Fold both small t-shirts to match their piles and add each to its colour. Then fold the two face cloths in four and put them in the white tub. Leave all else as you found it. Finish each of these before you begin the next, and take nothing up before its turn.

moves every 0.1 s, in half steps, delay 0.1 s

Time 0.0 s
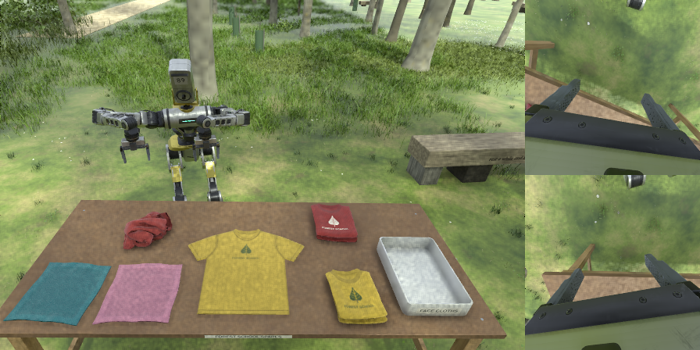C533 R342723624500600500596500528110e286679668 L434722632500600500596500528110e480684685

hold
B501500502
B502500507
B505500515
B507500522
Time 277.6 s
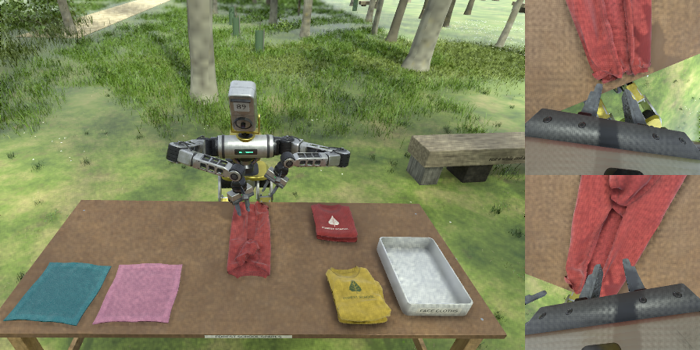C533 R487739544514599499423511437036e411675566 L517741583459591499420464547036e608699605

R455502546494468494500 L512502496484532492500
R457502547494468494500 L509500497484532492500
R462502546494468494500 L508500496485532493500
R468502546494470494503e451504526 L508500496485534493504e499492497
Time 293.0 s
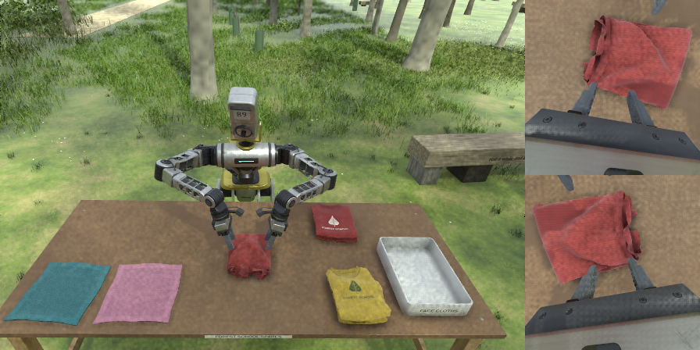C533 R481738494531594486499485401054e404683543 L516738495469594484496515599054e584697554

R500510584508498501500 L498510583510502501500
R500518584508498501500 L498516583510502501500
R501524580510498501500 L497526581511502499500
R502536572508500501500 L495538572
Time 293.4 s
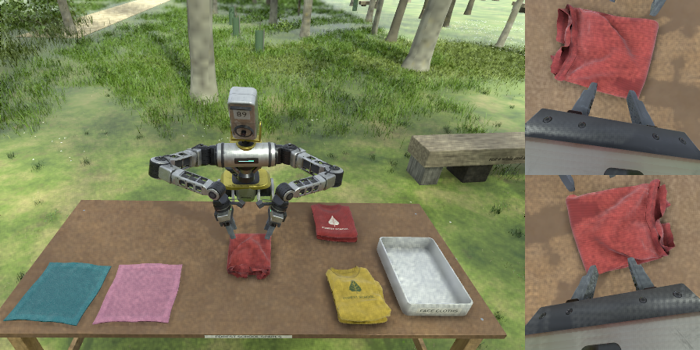C533 R482742514531595492501492400054e399683546 L516743515469595491497509600054e591697560

R499548561504500499500 L497548560504500499500
R500548540 L500546540
R500538519 L500536519502500501500
R500520506 L500522506
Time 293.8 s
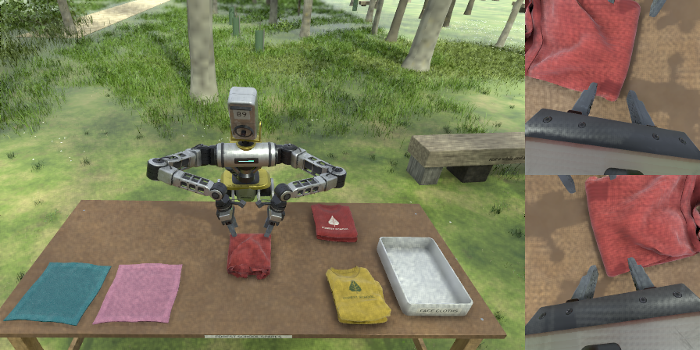C533 R482751521531595493500493400054e397686546 L515751522469595492497507600054e595701563

R499508502
hold
hold
R500510500 L501510498
R498522499502498501500 L499522497
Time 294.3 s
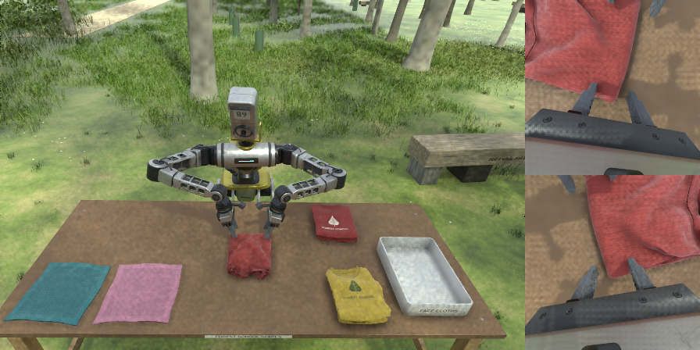C533 R482752522531595493500493400054e397687546 L515752522469595492497507600054e595702563

R498528499e503506497 L499528497
R499526497 L498524499
R500516500 L500514500
L500506500
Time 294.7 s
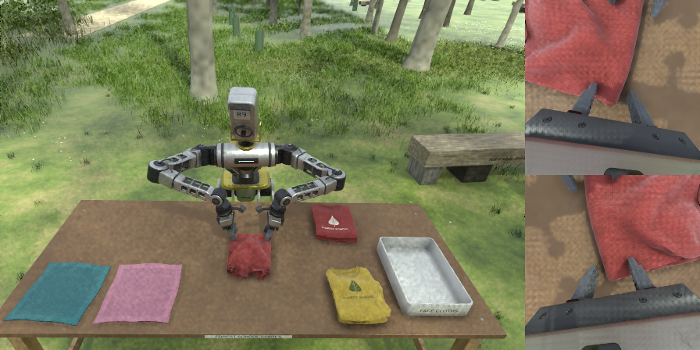C533 R481758521531595494501494400054e397688545 L515758522469595492497507600054e595705563

hold
hold
hold
R503506499 L498506499
R504512499 L496512499
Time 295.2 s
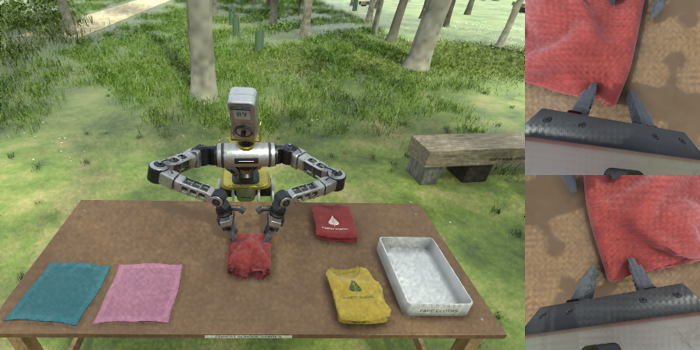C533 R482758521531595494501494400054e397689545 L515758522469595492497507600054e595705562

R504518499 L494516498
R504516499 L494516498
R504514499 L496512501
R504512499 L497510501
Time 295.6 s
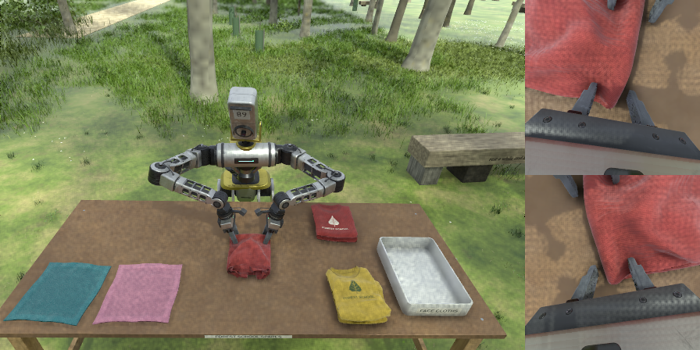C533 R482761521531595494501493400054e399690544 L514760522469595492497508600054e594706562

R502510501 L499508502
hold
R499508502
R499508502502500501493 L500508500504502499493
R500508500 L499508497
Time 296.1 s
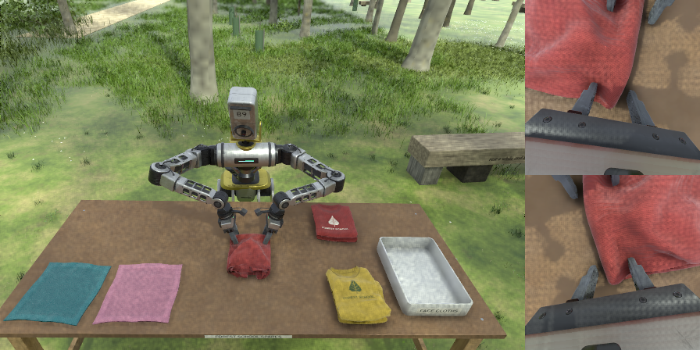C533 R483761521531595493501492400047e399690544 L514760522469595492497508600050e594706562

R501508498504500499493 L499508497503500499491
R499508497 L501508498
R499508497504500501490 L501508498502500501490
R499510496502500501490 L501508496504500501490
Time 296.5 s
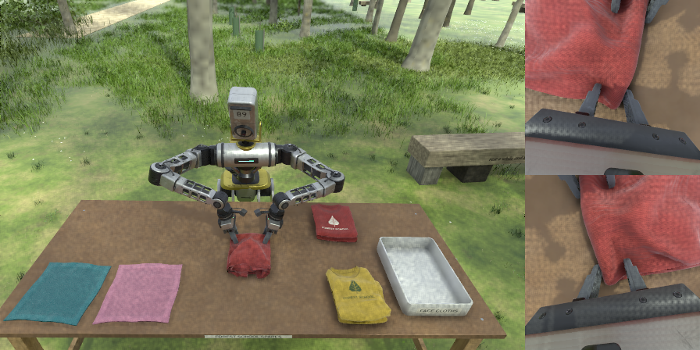C533 R483760520531595493501493400031e399690544 L514760520469595491497508600031e593706561

R501510498502500501493 L501510498504500499493
R499508496 L499510496
R499508496504500501492 L501510496503500499492
R499510496 L501508496
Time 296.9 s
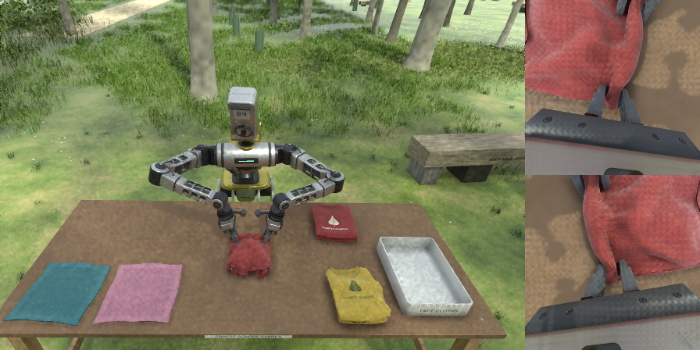C533 R483760519531595493501493400018e399690544 L514760519469595492497508600018e593706561

R499510496502500501491 L501510496503500499491
R499508491502500501491 L501510492503500499491
R500508487502500501495 L502510488502500501494
R499508489502500501495 L501508490502500501494
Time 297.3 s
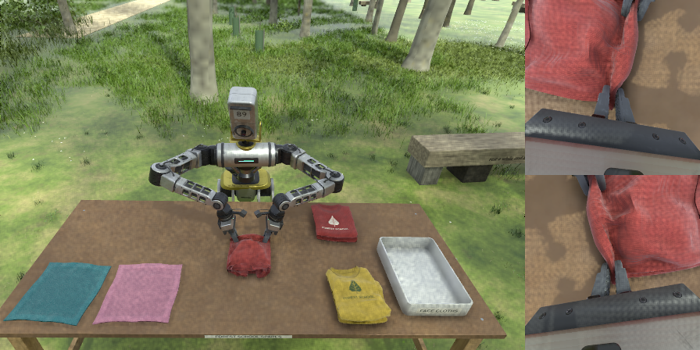C533 R483760518531595494501493400009e399691544 L514760518469595492497507600009e592706560

hold
L503510499501500498500
L503510499
hold
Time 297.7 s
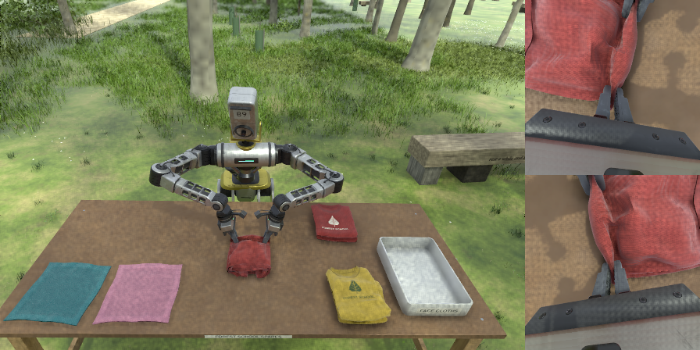C533 R483760517532595494501494400008e399691544 L514760518469595492497507600009e592706560

hold
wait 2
R498490493 L502492494
R498470487501500503500 L502474488503500499500
R499446479 L500450481
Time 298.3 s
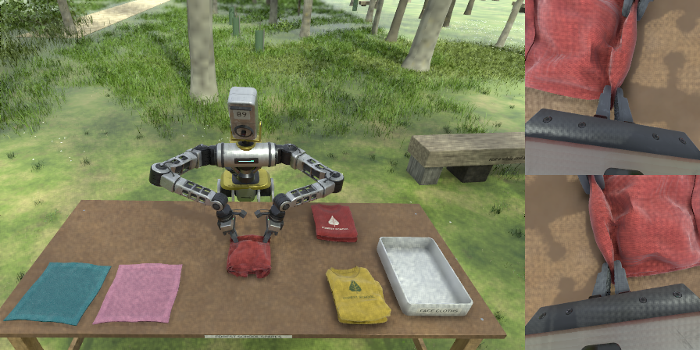C533 R483757516531595495501494400008e400690544 L514757517469595493497506600008e592705560

R499430477502500501500 L500430475503502499500
R499422470502500501500 L502424469
R501426465504500501500 L501426465503500499500
R502428461 L502428461
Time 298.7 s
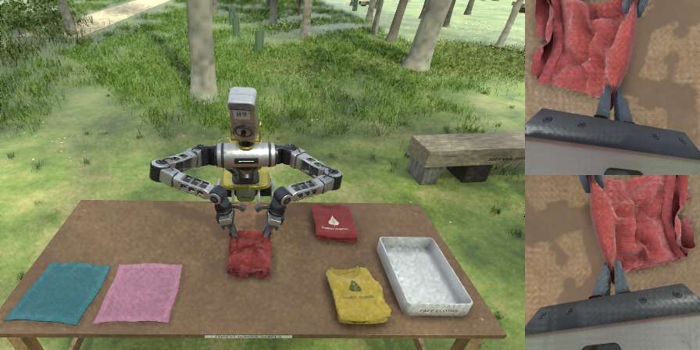C533 R483740509530595497501496400008e401685544 L514740509470595495497504600008e588699557

R500430460 L501430458502500501500
R500428462 L500430462
R501428465 L500426466
R502424473e525468502 L501422473
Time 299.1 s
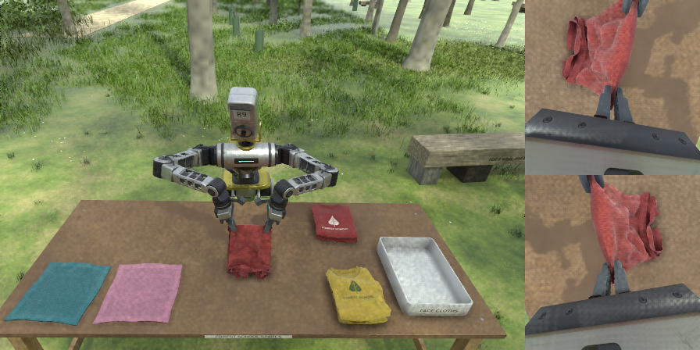C533 R483725501530595497501496400008e406680543 L515725502470595496497503600008e581692554

R502422480502500501500e526464504 L501422479
R501418484 L501420485
R500420487500500500500 L500420487
R501420492 L499420489
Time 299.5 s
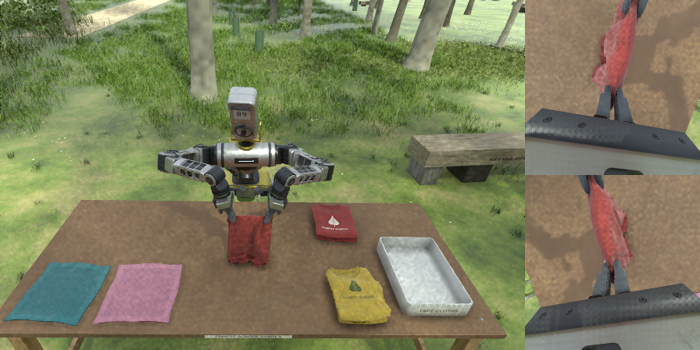C533 R483707498530595498502497400008e412673544 L515708498470595496497503600008e575683552

R501420496 L499420496
R501420509 L499420510
R498424525 L498424527
R497432541 L497432541
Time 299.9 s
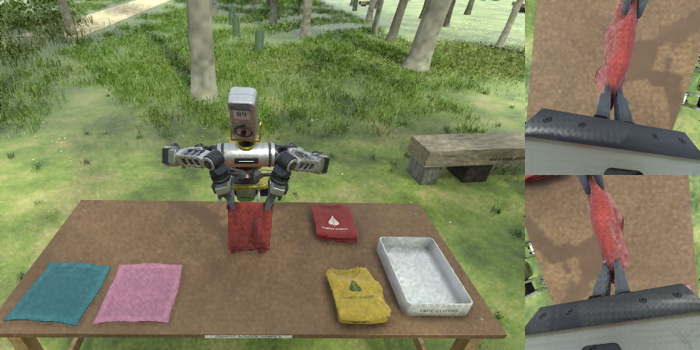C533 R483693500530595497502497400008e416666546 L514693501470595496497503600008e570675553

R496442549 L496440549
R496456545 L496456543e510472520
R498470533 L498472533e507474517
R499486516 L499486516e505484510
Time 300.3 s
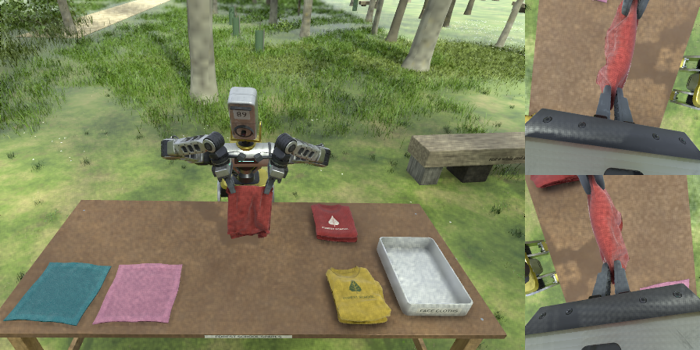C533 R482683509530595497502496400008e414661550 L514683509470595496497504600008e572669557

hold
L500500500502500501500
hold
hold
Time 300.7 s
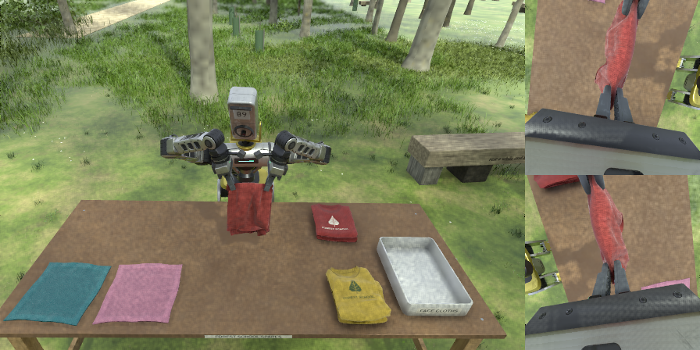C533 R482682509530595497502497400008e414661550 L514682510470595496497503600008e572668557

hold
hold
hold
hold
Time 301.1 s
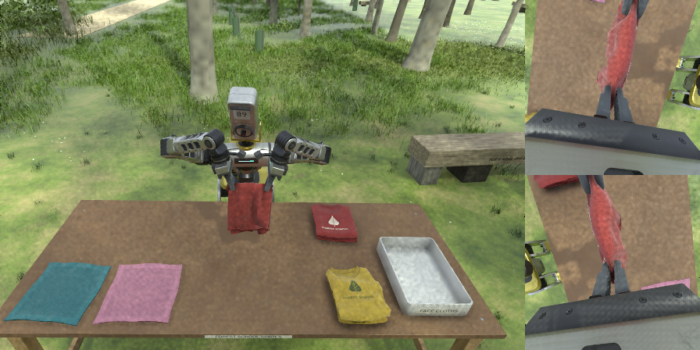C533 R482682509530595497502497400008e414661550 L514682510470595496497503600008e572668557

hold
hold
hold
hold
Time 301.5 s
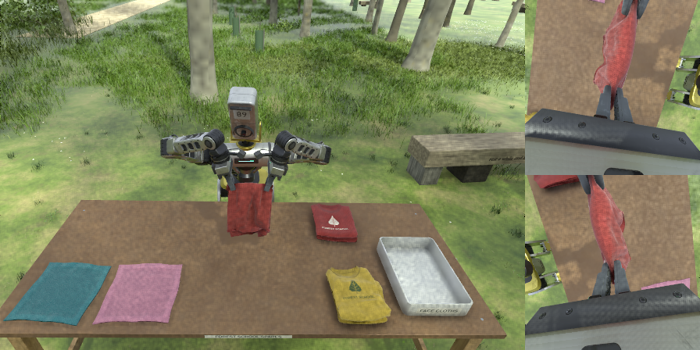C533 R482682509530595497502497400008e414661550 L514682510470595496497503600008e572668557

hold
hold
hold
hold
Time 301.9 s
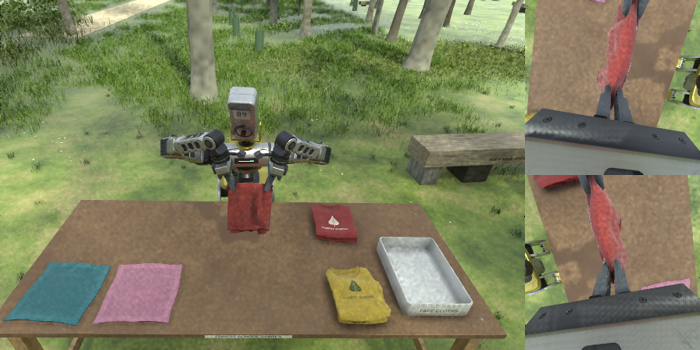C533 R482682509530595497502497400008e414661550 L514682510470595496497503600008e572668557

hold
hold
hold
hold
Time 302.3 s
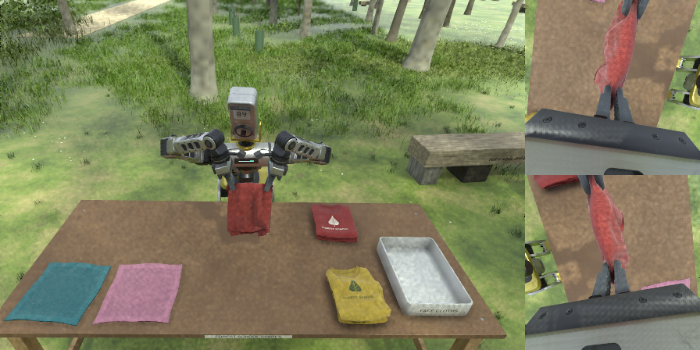C533 R482682509530595497502497400008e414661550 L514682510470595496497503600008e572668557

hold
hold
hold
hold
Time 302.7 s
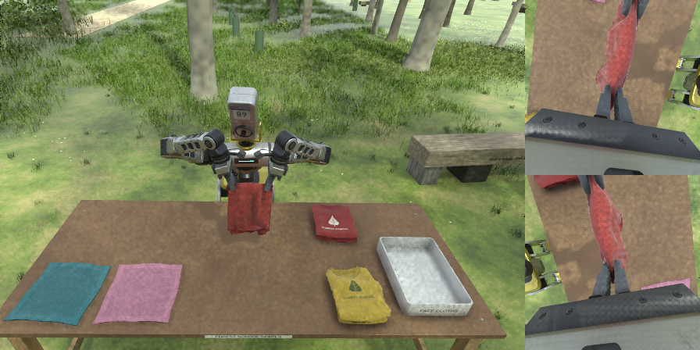C533 R482682509530595497502497400008e414661550 L514682510470595496497503600008e572668557

hold
hold
B496500500
B485500500
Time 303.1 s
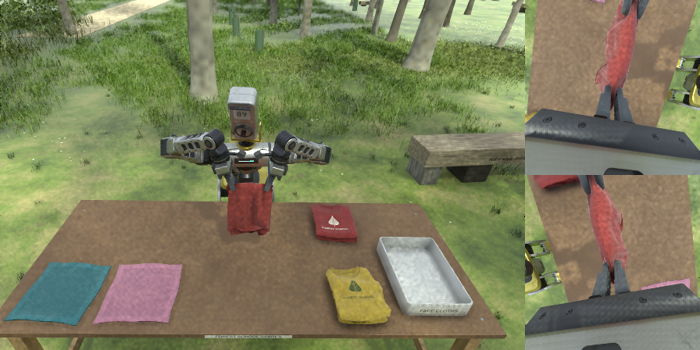C533 R482682510530595498502497400008e414661551 L514683511470595497497503600008e572668558

B473500500
B467500500
B472500500
B486500499
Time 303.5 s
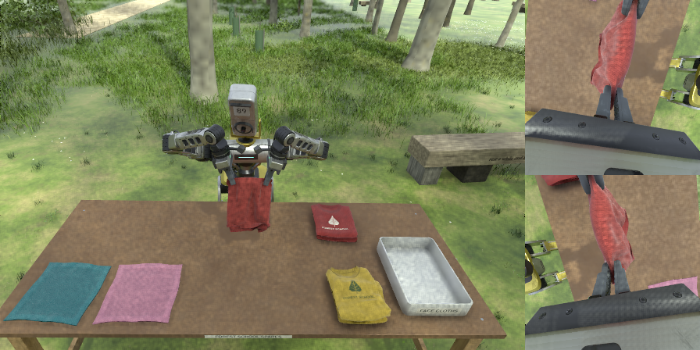C533 R481682522530595497502497400008e413661563 L513682523470595496497503600008e571668570

B497500495
B500500489
B497500481
B493500473
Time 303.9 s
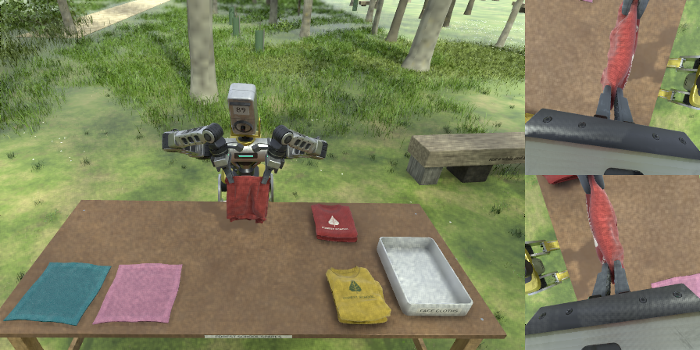C533 R476682524530595496497497400008e410661566 L508682523469595498501503600008e569668568

R499500502 L497500501 B491500465
R497500501 B489501458
B487501451
B485501445
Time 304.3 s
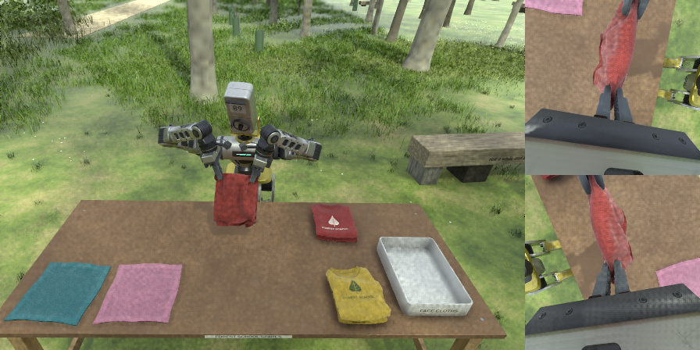C533 R464682530529595493487497401008e402661581 L495682526469595501512503599008e560668564

B484500439
R500500500500502500500 L498500499 B483501434
L498500499500502500500 B482501430
R499500502 B481502426
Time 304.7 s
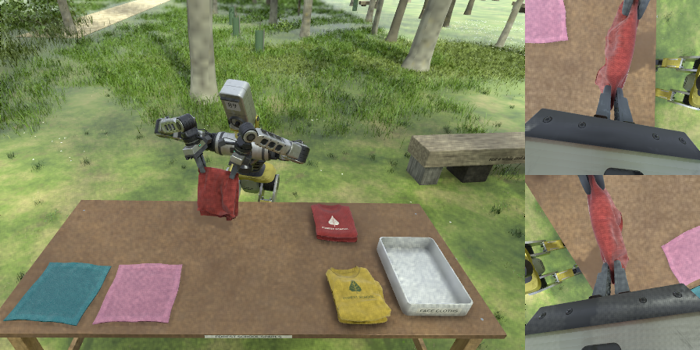C533 R443682544528595487467497406008e392661605 L473682533470595507531503595008e544668558

B480501422
B479502418
R500498500 B479502416
B478502415
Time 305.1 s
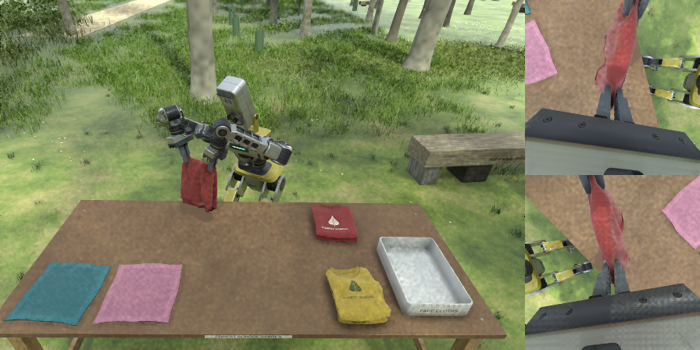C533 R422682566524595481446497416008e388661638 L449682549473595514553503585008e524668556

B478501415
B478501415
B479502416
B479502417
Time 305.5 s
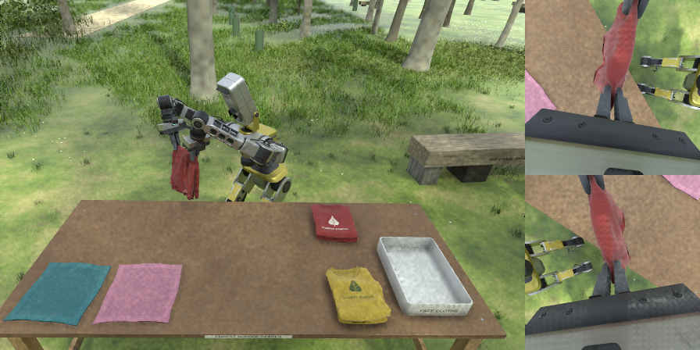C533 R407682593518595476426497432008e391661672 L428682570477595520573503568008e502668559

B479502419
B480501423
B481501427
B482501430
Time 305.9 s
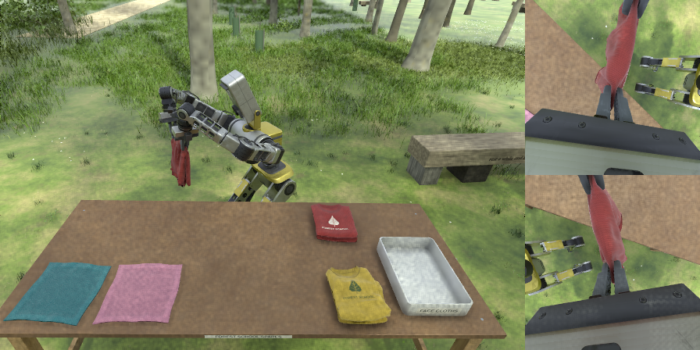C533 R399682622512595472413497451008e402661701 L414682594483595525587503550008e484668566

B483501435
B485501441
B487501447
L501500498 B488501453
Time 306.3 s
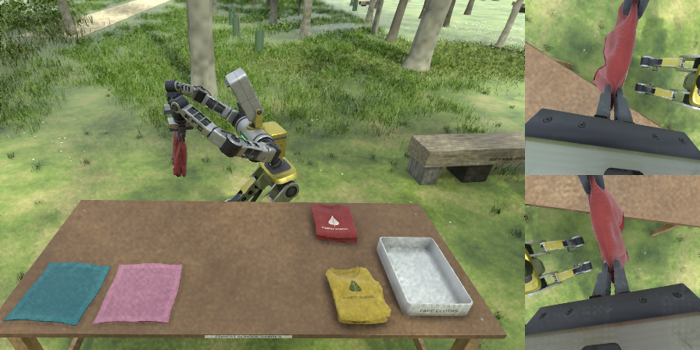C533 R397682646506595470405497469008e415661722 L407682616488595528595503532008e471668574

R501500498 B490500460
B491500467
B493500475
L501500498 B495500483
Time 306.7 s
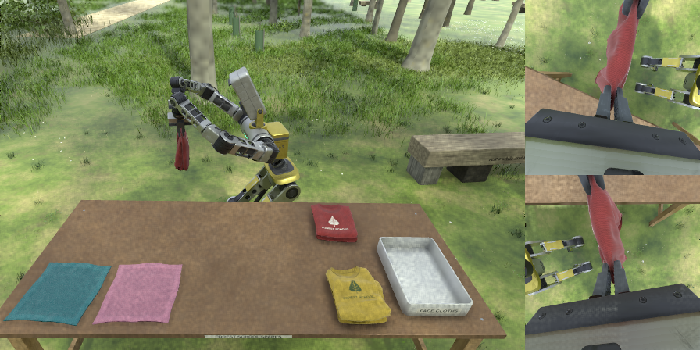C533 R399682658504595470403497478008e424661733 L406682627490595529597503523008e464668580

R501500498500500500500 B498500490
L501500498 B498500496
L501500498500500500500 B492500500
B482500501
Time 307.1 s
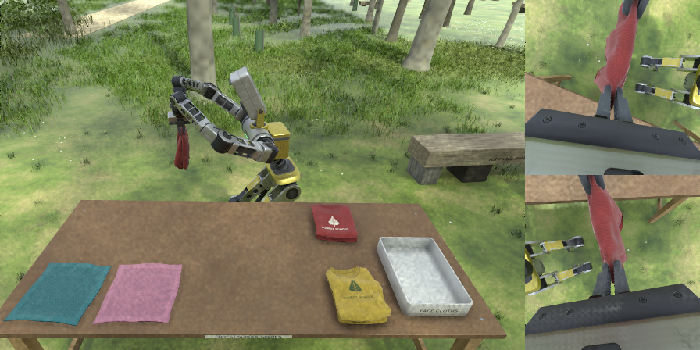C533 R401682659504595470402497479008e426661735 L407683628491595529597503522008e465668581

B471500500
R502498501 B461500500
B453500500
B446500500
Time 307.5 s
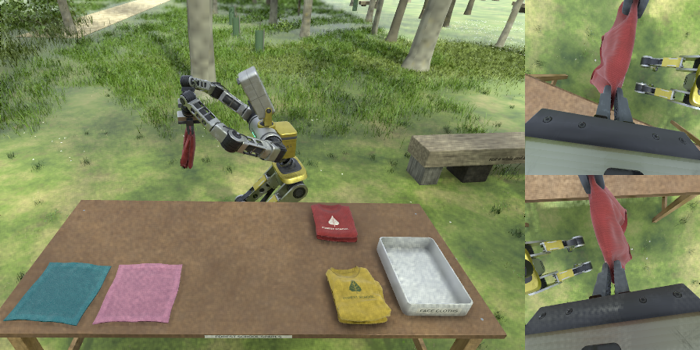C533 R415682663504595470402497479008e441661739 L421683632491595529597503522008e479668585

B440500500
B435500500
B432500500
B431500500
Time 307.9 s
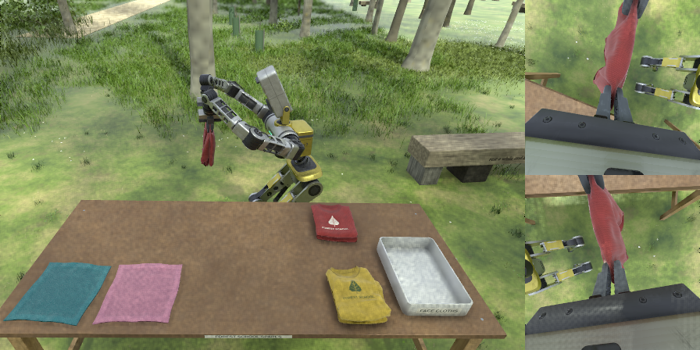C533 R444682672503595470402497479008e467661746 L451682641491595529597503522008e505668592

B431500500
B433500500
B436500500
B441500500
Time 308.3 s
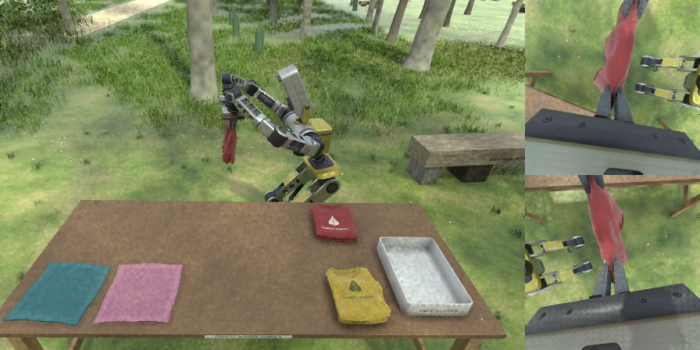C533 R472682680503595470402497479008e495661754 L478682649490595529597503522008e533668600

B447500500
B454500500
B462500500
B472500500
